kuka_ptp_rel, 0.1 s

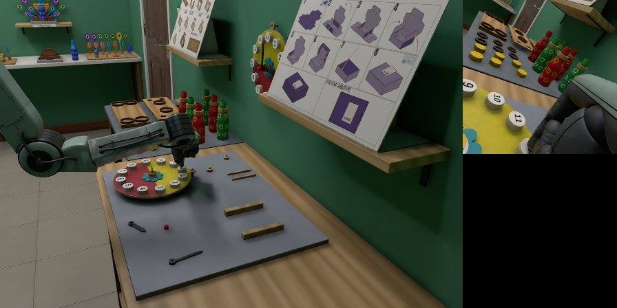R joints 46 17 87 50 -87 -66, 567 -246 74, 20 18 -96, 87 42 26, 0, tips 27 53 97, 23 57 149, 8 52 90, -14 48 79. Torso joints 666. Base. Camera -303 -932 610, 79 45 -42, 51 -86 2

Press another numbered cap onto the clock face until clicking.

PTP_REL {A1 -0.13, A2 0.00, A3 -1.37, A4 -0.01, A5 0.92, A6 -0.92}
SET_index({index_x 0.0, index_y -0.2, index_z -1.0})
